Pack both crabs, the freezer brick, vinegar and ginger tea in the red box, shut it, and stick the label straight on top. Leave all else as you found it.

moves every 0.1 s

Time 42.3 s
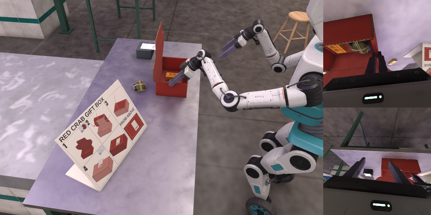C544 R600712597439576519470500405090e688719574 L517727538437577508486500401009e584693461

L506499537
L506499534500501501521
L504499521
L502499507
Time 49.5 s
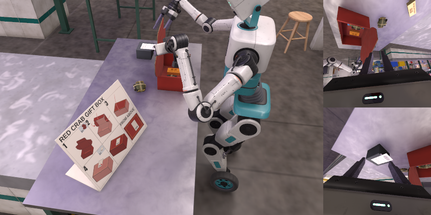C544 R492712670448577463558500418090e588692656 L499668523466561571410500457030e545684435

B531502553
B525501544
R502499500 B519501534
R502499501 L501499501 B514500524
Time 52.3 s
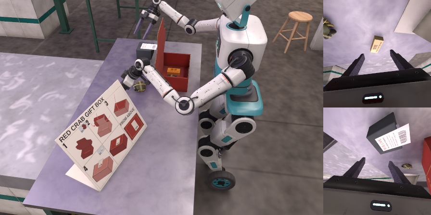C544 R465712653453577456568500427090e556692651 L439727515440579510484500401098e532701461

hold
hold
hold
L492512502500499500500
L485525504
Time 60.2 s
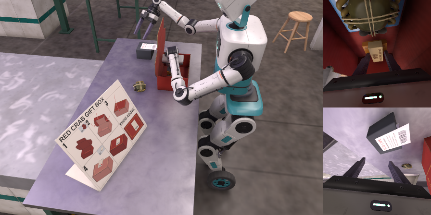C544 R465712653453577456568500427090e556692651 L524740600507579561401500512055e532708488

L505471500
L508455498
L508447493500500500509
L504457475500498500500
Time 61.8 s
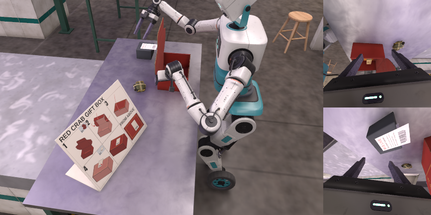C544 R465712653453577456568500427090e556692651 L509716525488577563402500482109e555693425

L441495479500493500500
L438495489500494500500
L438497498500495500500
L446505516500498501500
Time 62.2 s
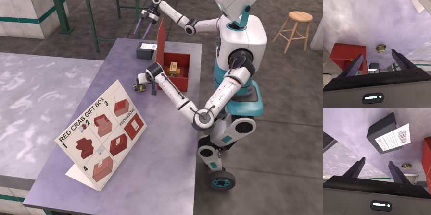C544 R465712653453577456568500427090e556692651 L482714518484577562404501474109e546693433

L457514533500503501500
L475522547500507501500
L492526553500510502500
L500523547501509502500
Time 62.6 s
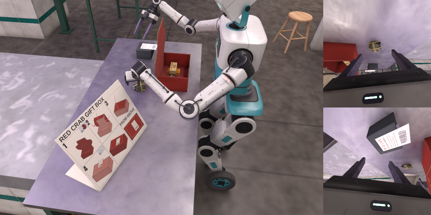C544 R465712653453577456568500427090e556692651 L470722536490576564401501484109e534696451

L502518536501507501500
L502512524500504501500
L501506514500502501500
L500502506
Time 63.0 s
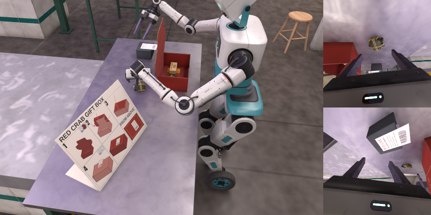C544 R465712653453577456568500427090e556692651 L471727547494575565400500491109e531698459

L500501502
hold
hold
L499513505500502500500
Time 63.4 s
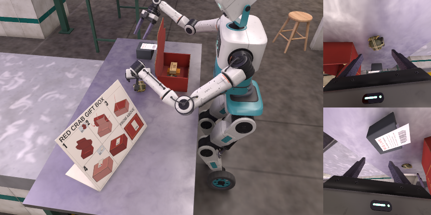C544 R465712653453577456568500427090e556692651 L471728548494575565400500491109e531698459

L499526510500503500500
L499534516
L499536518500501500490
L499529515
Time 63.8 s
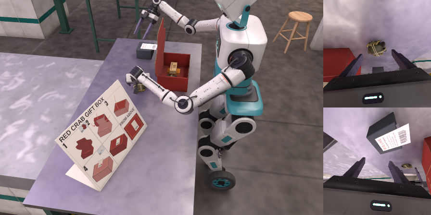C544 R465712653453577456568500427090e556692651 L470741554497575566400500495109e532703465

L499519510500500500460
L500509505500499500460
L500503502500499500460
L500501500500500500490
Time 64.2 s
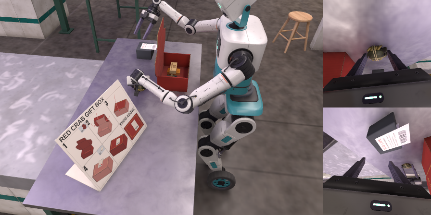C544 R465712653453577456568500427090e556692651 L470746557496575566400500494077e532705468

L500499500500500500490
L500487500500500501490
L499471498500499501490
L493456489500493500500
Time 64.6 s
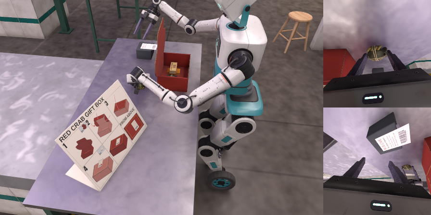C544 R465712653453577456568500427090e556692651 L470740557495575566400499494076e531703467

L489451478500487499500
L485457469500482500500e500484473
L484466465500479500500
L484472464501478500500
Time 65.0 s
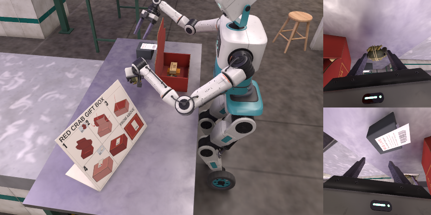C544 R465712653453577456568500427090e556692651 L464722544478576562405499468076e531697456

L485474464501478500500
L489477463500477500500
L495479463500477500500
L503483464500478500500
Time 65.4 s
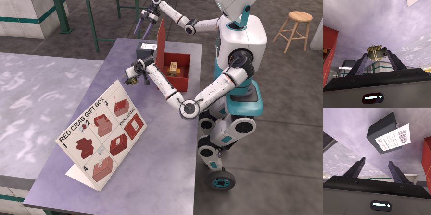C544 R465712653453577456568500427090e556692651 L459712528458575551422499437076e535694446

L512488464500478499500
L522493464500477499500
L529498466500478499500
L527500472500482500500
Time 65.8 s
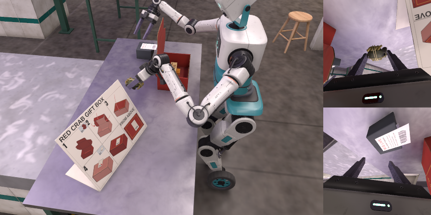C544 R465712653453577456568500427090e556692651 L468708512443575534448500414076e544693435

L521501479500487500500
L511501488500493499500
hold
L500500500
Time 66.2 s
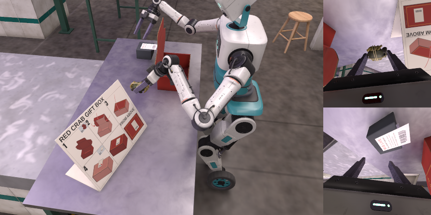C544 R465712653453577456568500427090e556692651 L474708506440575527460500409076e547692431

hold
B499500500
B493500497
B482500493
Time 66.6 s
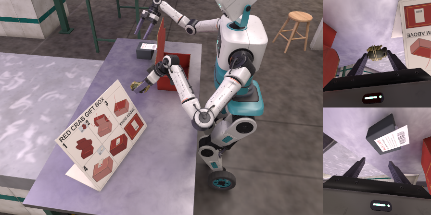C544 R467712654453577456568500427090e558692651 L475709507441576527459500409076e548692431

B469500489
B457501485
B448501482
B442501480
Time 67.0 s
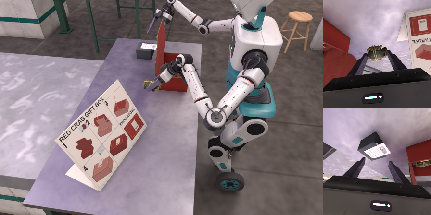C544 R492712658451577459564500423090e580692651 L494708511442576530454500411076e561692431

R501499501 L501499501 B439501479
B438501478
B441501479
B447501481
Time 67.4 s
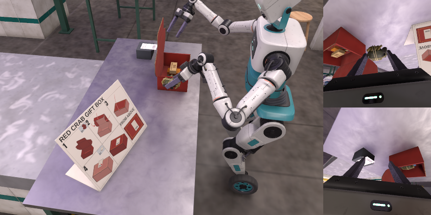C544 R527712662448576462559500419090e614692649 L519708515444575534449500414076e580693431

R499501499 L499500499 B455501484
B465501487
B477500492
B490500496
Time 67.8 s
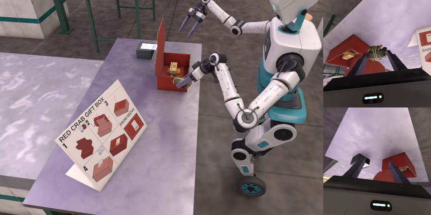C544 R545711662447576464556500417090e634692647 L532708516445575536446500416076e592692430

hold
hold
hold
hold
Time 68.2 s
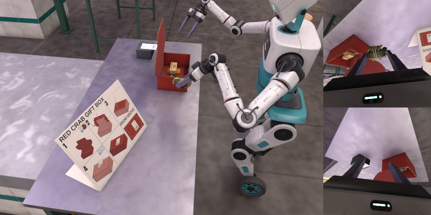C544 R544712663447577464556500417090e635692647 L531708516445576535446500416076e592692430

L501499500
hold
hold
R491492496500501500500 L498501512500497500500
R480483492500502500495 L496502527500494500500
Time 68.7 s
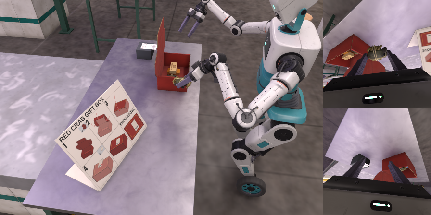C544 R543711662447577464556500417090e634691646 L531708518444576535447500415076e590693432

R469475488500504500500 L494503542500490500500
R461468485500505500492 L492504552500488500500
R458464483500505500500 L492504558500487501500
R459464484501506500500 L493505558501487501500
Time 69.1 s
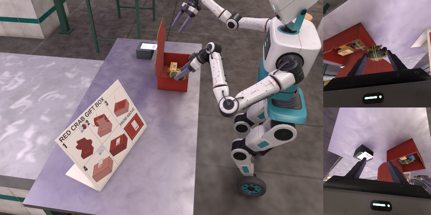C544 R527698655445577467551499414082e622676641 L527711539440576524463499407076e579696459

R466470487501505501500 L493505558501487501500
R474478490500504501500 L493504556501487501500
R486489496 L495503547501490501500
R495496499501501500497 L496503535501493501500
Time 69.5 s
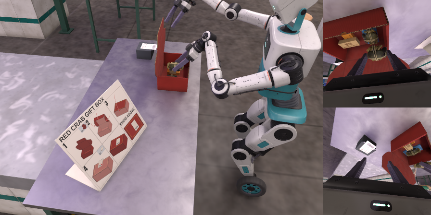C544 R516688651443577470546499411082e616659634 L524713563436575512481499402076e577694487

R499499500501500500497 L497502523501495500500
L498501513
L499500505500499500500
hold
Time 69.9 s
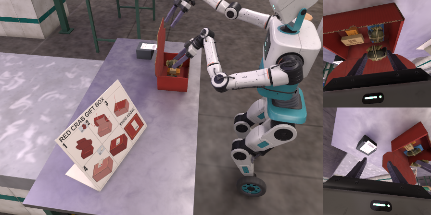C544 R516688651443577471546500411079e616658634 L523713569435576509486500401076e578692495

hold
hold
hold
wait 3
L499499500
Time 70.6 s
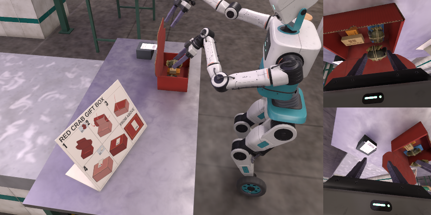C544 R516688651443577471546500411079e616658634 L523713569435576509486500401076e578692495

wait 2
L500500500
hold
L499501500
L496508500e499500496
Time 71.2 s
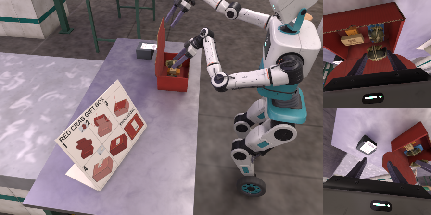C544 R516688651443577471546500411079e616658634 L522714570435576509486500401076e578692495

L492517500
L489525500
L490532500
L494531500
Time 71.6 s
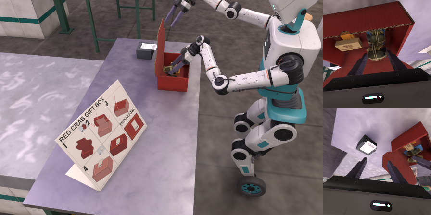C544 R516688651443577471546500411079e616658634 L518726569435576508486499401076e579695494

L498525500
L500518500
L500512500501500500514
L500506500
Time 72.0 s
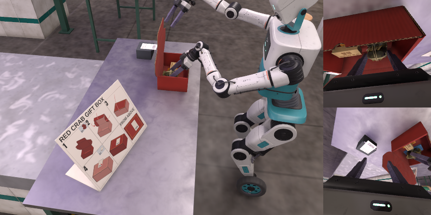C544 R516688651443577471546500411079e616658634 L518733569435575509486500401076e581699493

hold
hold
hold
hold
R499500493 L503487499
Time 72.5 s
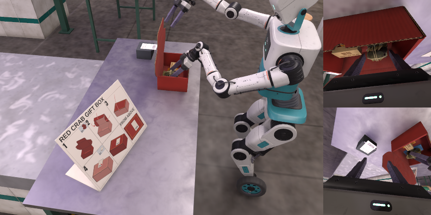C544 R516688651443577471546500411079e616658634 L518733569435575509486500401090e581699493

R498500485 L506472498
R496500477 L507456492499502500500e490482495
R495500473 L505448484499504500497e487479486
R496500474 L496453469500508500500
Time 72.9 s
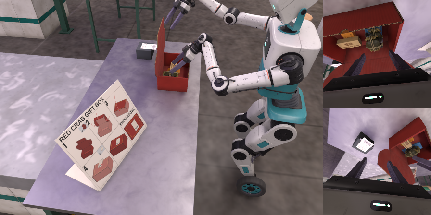C544 R515688642443577471545500411079e615667632 L520716566435575511483500401090e577693490

R497500480 L488465456500512499500
R498500487 L483470449500514499500
R499500493 L482471448499515499497
L482472448499515500500
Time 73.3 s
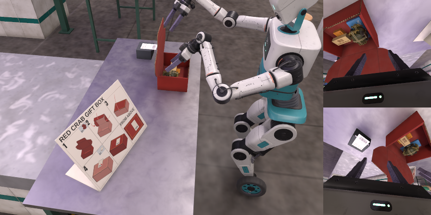C544 R514688635443577471545500411079e614670630 L514702545439576524463500407084e575689468

L480472451500515500497
L477472459500517499500
R499500500 L474473471499518499500
L477484497499515500500
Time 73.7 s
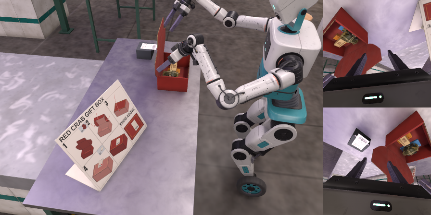C544 R514688635443577471546500411079e614670630 L505689527448576538441500420081e576683453

L483494519500510500500
L489500522500506500500
L494500514500503501500
L498501506
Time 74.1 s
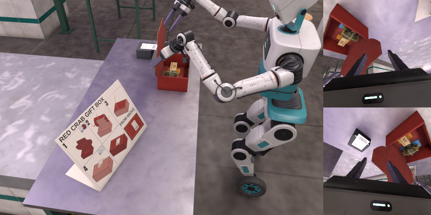C544 R513688635443577471546500411079e614670630 L499688534453577544432501427081e573679460

L499500502
hold
hold
R494509496 L495509506
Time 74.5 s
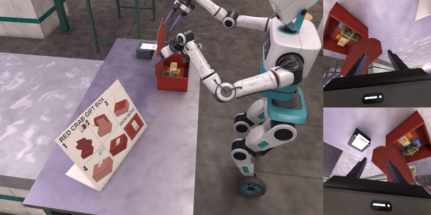C544 R513688635443577471546500411079e614670630 L499688534453576544432500427081e573679460

R488518491 L491518512
R487522486 L493522517
R492518484 L499519518
R504510487500500501500 L510511512e501505501
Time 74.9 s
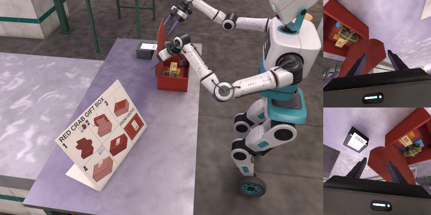C544 R509696630443577471546500411079e612674626 L496696541453576544432500427081e573682464

R516504491500501500500 L518503505500498500500
R523501490500506499500 L524500503499493499500
R522500485500512498500 L526500507498489498497
R520500480500515497500 L525499513499485497500
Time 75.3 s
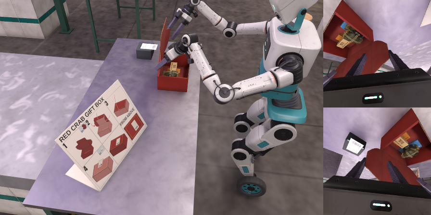C544 R517697626441578478536501407080e617688627 L505697542449578537440499420082e574684463

R517499478500517496472 L523499516499483497500
R512501481500518496500 L519500515499482497500
R508501484500518496460 L514501513499482496460
R506501486500518495460 L510501512499482496460
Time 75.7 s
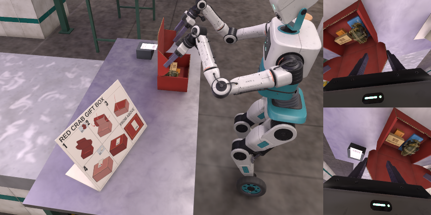C544 R524697618441581495509501400061e617695622 L513697548445581521464500407058e573683474

R504501488499518496460 L507501510499482496460
R501501490499516497473 L505501509499484497473
R501501492500513497460 L504500508499486498480
R500500495500508498500 L503499505500492499500
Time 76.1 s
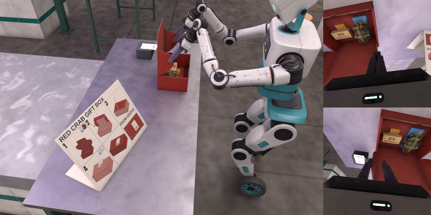C544 R525697614446584509485500401040e614694616 L516698552445583506488500401002e573680486

hold
L501500500500500500500
hold
hold
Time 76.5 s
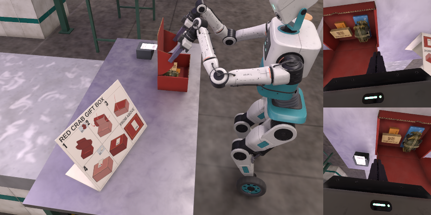C544 R525698614447584510482500402002e614693616 L516698552445583505491500400002e573679487

R501500500500500501500
R504503499501500505500 L504503499501500504500
R508507499502500510500 L508507499501500509500
R512512498502500516500 L512512498502500515500
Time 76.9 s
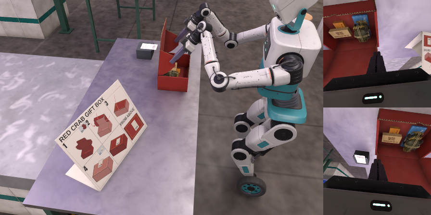C544 R527700613438578511482500402002e618700617 L518700552436577506491500400002e573683484

R515517498503500520500 L515516497503500519500e506526476
R516520498503500521500 L515519497503500521500e508526476
R514521498503500521500 L514521498503500521500e509525480
R513523498503501521500 L512522498503500520500
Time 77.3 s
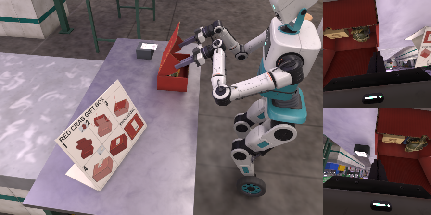C544 R534708612415551514483498402002e640723619 L525708551414550509490502401002e577695474

R511523498503500519500 L511523498503500519500
R509520499503500515500 L508520499503500515500
R506515499502500511500 L505515500502500510500
R503509499 L503509500501500505500
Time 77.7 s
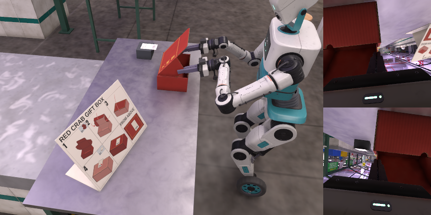C544 R537715612405528516483497401002e663734617 L528715551405528511489503401002e582704469

hold
hold
R500502500500500499516
hold
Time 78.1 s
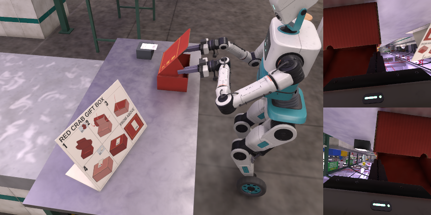C544 R537715612405528516483498401002e664735616 L528715551404527511489503401002e582704469

hold
hold
hold
hold
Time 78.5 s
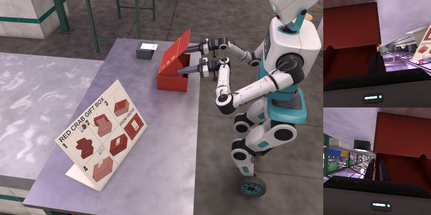C544 R537716612406529516483498401018e664735616 L528715551404527511489503401002e582704469

R501499500
R510496500501498498500
R519493500502497497500
R522488499501497495500 L500502498498501498500
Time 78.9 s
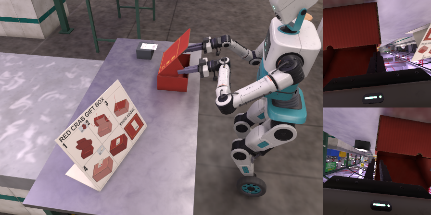C544 R543713612406532513486500401018e666734619 L528715550404527511489503401002e582704469

R520484498499499491500 L500502497497503498500
R514476498498500487500
R510470501498498484504 L501502499499501499500
R508470515499489486500
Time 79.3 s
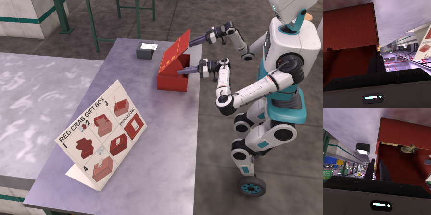C544 R549702612414549509490500400018e654728624 L528715550405527514486500401002e582703467

R508472528501479489508
R504473529503474493500
R498473521505473496508
R491474512508473498500
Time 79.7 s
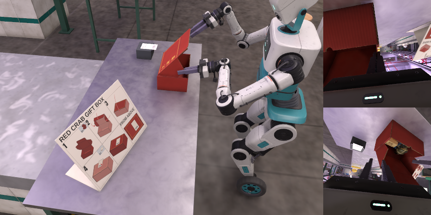C544 R549691623421558481528506404034e648714641 L528715550405527513486500401002e582704467

R487476506510474499506
R484479500511475500500
R482480498512476501506
R481481497512476502500
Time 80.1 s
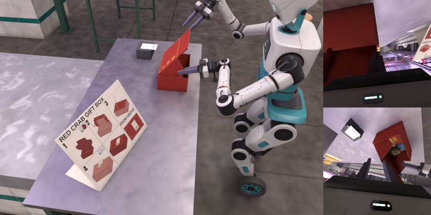C544 R542681623432563462562521425046e638698646 L528715550405527513486500401002e582704467

R481481497512475503507
R481481497512475502500
R481481496512476502509
R481482491513476503500
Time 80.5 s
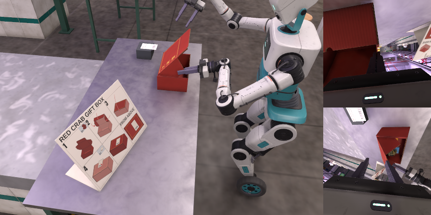C544 R534673621447569450584534459062e625679643 L528715550405527513486500401002e582704467

R481484483512477503504
R483488465510482502500
R487494447508487501504
R491501437505493501500
